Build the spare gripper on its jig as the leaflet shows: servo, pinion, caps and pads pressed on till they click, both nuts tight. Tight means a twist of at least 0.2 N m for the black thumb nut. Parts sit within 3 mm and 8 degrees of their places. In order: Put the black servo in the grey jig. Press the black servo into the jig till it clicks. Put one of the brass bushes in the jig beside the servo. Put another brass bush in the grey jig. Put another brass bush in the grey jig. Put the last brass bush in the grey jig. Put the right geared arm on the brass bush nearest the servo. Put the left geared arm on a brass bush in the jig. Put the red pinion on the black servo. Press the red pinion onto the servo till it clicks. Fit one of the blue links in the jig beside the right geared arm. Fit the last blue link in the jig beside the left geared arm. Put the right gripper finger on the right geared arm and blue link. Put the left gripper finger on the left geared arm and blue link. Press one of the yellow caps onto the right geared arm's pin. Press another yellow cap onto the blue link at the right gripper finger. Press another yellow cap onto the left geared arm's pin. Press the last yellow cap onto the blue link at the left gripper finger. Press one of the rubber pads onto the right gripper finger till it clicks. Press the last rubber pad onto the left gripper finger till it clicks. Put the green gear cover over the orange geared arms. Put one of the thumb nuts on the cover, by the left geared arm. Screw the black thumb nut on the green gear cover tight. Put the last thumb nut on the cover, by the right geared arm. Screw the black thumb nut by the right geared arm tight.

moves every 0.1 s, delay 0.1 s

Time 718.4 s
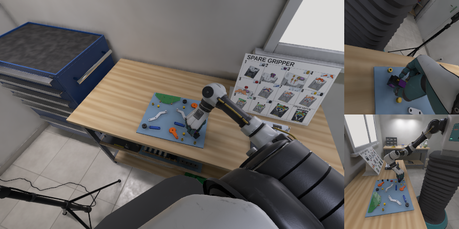C553 R524658343501600500424501435012t515527625i515564626m506544575r490540566l479539560e579605292 E469553

Rt500505500i501493500
Rt500504498i500494498m500500499r500500499l500500499
Rt501512496i502487495m500500497r500500497l500500498
Rt502521493i504480492l501500497
Rt502523492i504480491m500500497r500500497
Rt502523492i503479491m500500497r500500497l501501497
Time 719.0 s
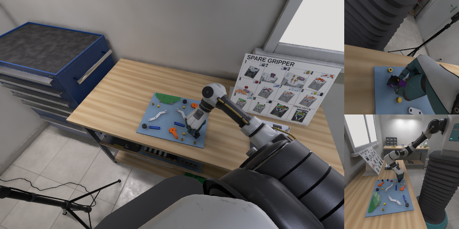C553 R524658343501600500424501435006t515530624i517559626m507544572r490540564l479539558e579605292 E469553

R499495499m500500497r500500497
R499491499m500500497r500500497l500500498
R499486500t504522493i504479492m500500497r500500497l500500498
R499485500
R499486500m500500497r500501497l500501498
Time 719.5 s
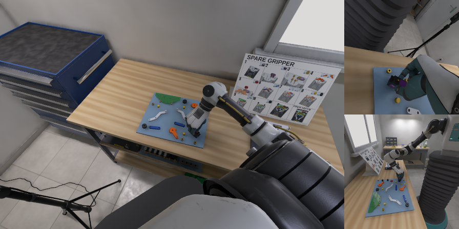C553 R524656342501600500424501435006t514531624i516560625m507544568r490540560l479540554e580603293 E469553

R500489499
R499491499i501478491m500500497l500501498
R499492499m500501498r499501499
hold
hold
